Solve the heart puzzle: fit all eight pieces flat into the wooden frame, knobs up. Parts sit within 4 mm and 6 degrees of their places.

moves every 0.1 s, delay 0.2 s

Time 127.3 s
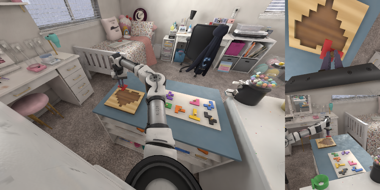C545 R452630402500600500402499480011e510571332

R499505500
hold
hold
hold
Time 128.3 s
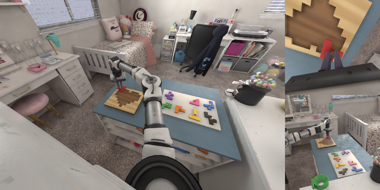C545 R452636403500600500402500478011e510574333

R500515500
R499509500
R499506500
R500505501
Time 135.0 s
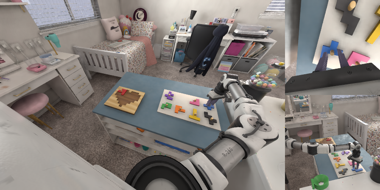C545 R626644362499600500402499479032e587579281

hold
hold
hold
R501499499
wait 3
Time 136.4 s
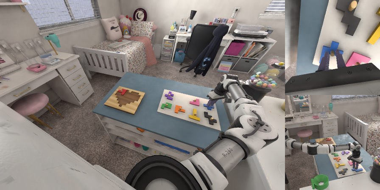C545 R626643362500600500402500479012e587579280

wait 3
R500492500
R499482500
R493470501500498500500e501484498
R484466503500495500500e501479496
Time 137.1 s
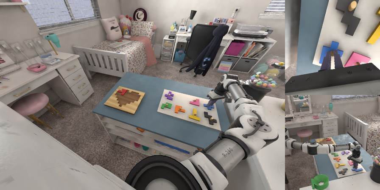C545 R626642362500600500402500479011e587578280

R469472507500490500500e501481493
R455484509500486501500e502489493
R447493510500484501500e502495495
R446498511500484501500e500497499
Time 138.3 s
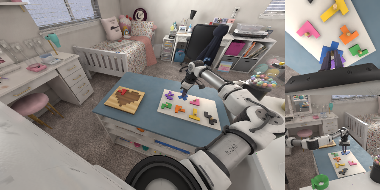C545 R569628373500600500432500427011e584568285

R445500510500484500500e485500523
R445499510500483500500e483499524
R446499511500483500500e481500525
R446499511500484501500e479501526
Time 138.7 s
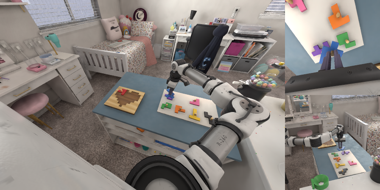C545 R548627377500600500449500414011e580568292

R446500511500484501500e477501526
R446500511501483500500e475501526
R445500511501483500500e472502527
R446499511500484500500e469503527
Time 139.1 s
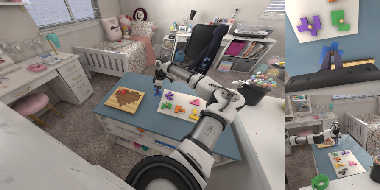C545 R522627383499600500476500403011e568568307

R447500510500484500500e467500525
R450502509500485500500
R457504508500487500500
R466508507500489500500
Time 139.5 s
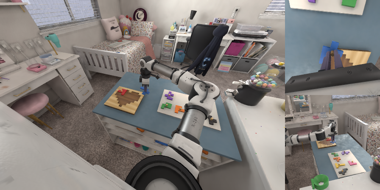C545 R498627387500600500500500400011e554568318

R478512504501493501500
R490513502
R497510501500499500500
R499506501e498500501
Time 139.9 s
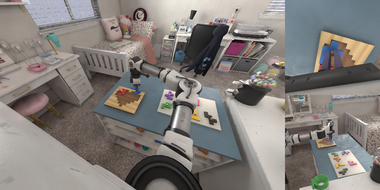C545 R486631390499600500514500401011e547572322

R500502500e500498500
Re501497499
hold
hold
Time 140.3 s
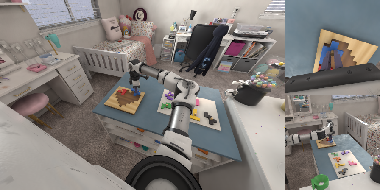C545 R485634390499600500515500401011e546573323

hold
hold
hold
R500507501
R500513501500501500500
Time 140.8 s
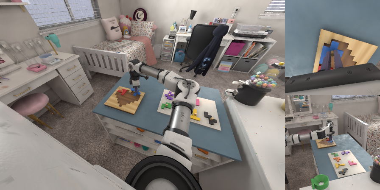C545 R485633390499600500514500401011e546572323

R499515501
R499514501
R500511500
R500508500
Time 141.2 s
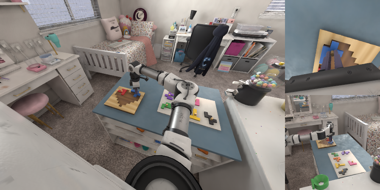C545 R485638390499600500513500401011e546574323

R500506500
R500505500
R500504500
R500503500
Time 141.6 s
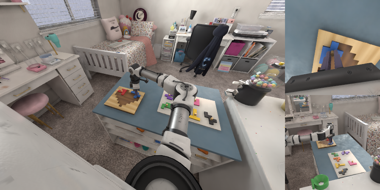C545 R485642391499600500513500401011e546577323

hold
hold
R500502500500500500521
hold
hold
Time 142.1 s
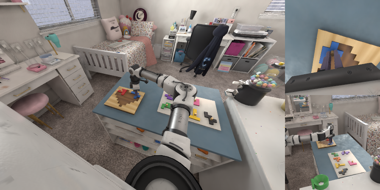C545 R485643391499600500513500401011e546577323

hold
hold
hold
hold
hold
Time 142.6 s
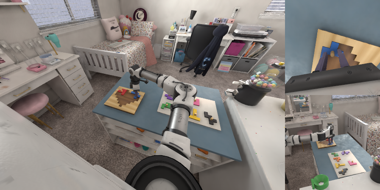C545 R485643391499600500513500401032e546578323

R500491500
R502483499
R510475496500501500500e509483494
R520472491500503500500
R534479485500505500500
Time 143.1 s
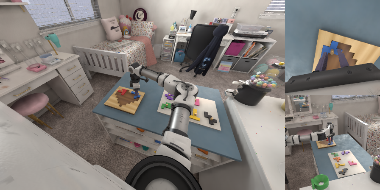C545 R487636390499600500513500401032e548573322

R544490481500506500500
R548497479500507500500e539497472
R548500478499507500500e537494469
R549500478499507500500
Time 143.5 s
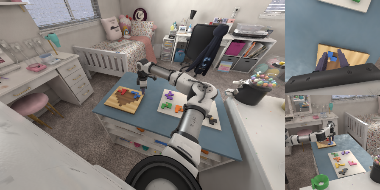C545 R504631382500600501504501400032e562570312

R549501478499506500500
R549501478500506500500e530498465
R548500478500507500500
R548500478499507500500
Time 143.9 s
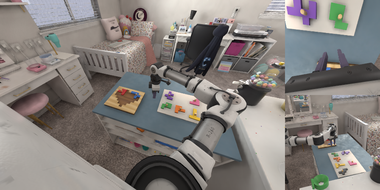C545 R523631373499600500496500400032e573570301

R549501478499507500500e522500464
R549501478500507500500e520499463
R548500478500507500500e517498464
R548500478499507500500e515500464
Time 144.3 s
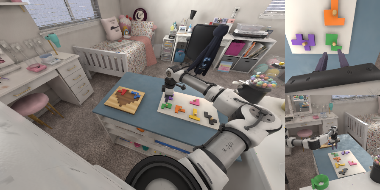C545 R546631362499600501484500401032e586569280

R549500478499507500500e512499467
R549500478500507500500e511501466
R549501478500507499500e509501467
R547502479500506499500e507502470
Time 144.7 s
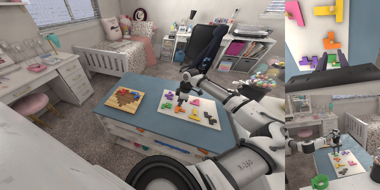C545 R565631354499600500475500403032e591569269

R543503480499506500500e505501474
R536506483499505500500e503502481
R529510487500504500500
R517513493500503500500
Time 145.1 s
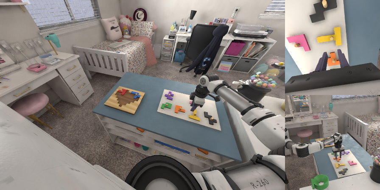C545 R584632345499600500466500406032e594570256

R508513497
R502510499
R500506500
hold
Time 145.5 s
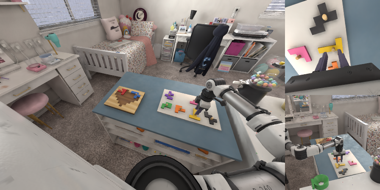C545 R591637342499600500462500407032e595573251

hold
hold
R499506498
R499512497
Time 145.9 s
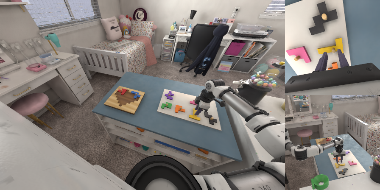C545 R591638342499600500462500407032e595573251

R499514498
R500511499
R500506500
Re500497500
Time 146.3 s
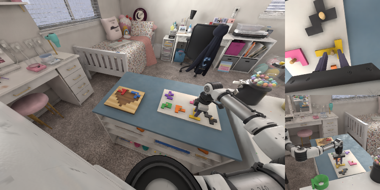C545 R590643341499600500462500407032e595576251

hold
hold
hold
hold
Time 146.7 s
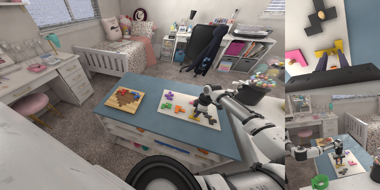C545 R590644341499600500462500407032e595576251

R500500500500500500467
hold
R500500500
hold
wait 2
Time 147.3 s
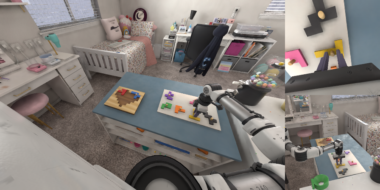C545 R590644341499600500462500407013e595576251

hold
hold
R500492500
R500483500
R496472502500502500500
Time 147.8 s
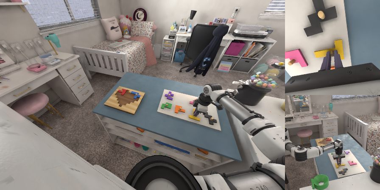C545 R590643341499600500462500407011e595576251

R489466505500504500500e498482504
R475472511500509500500e496480514
R461482518500513500500
R453491521500516500500
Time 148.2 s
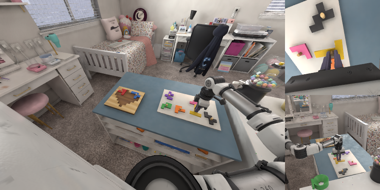C545 R585630344499600500456500410011e594568253

R452497522500517500500e493494530
R452500522500517500500e491495533
R452500522500517500500e490496532
R452500522500517501500e488497533
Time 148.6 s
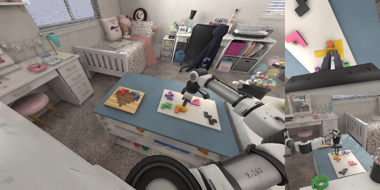C545 R565628353500600500435500424011e591566266

R452499522501517501500e486497534
R452499522501517500500e483497536
R452500521500517500500e481498536
R452500521500517500500e478499537
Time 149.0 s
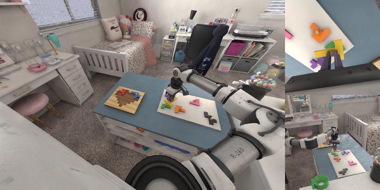C545 R546628362499600500420500441011e587565278

R452500522500517500500e476496535
R452499522501517500500e473496535
R452499522501517500500e471498534
R452500521500517501500e469500533
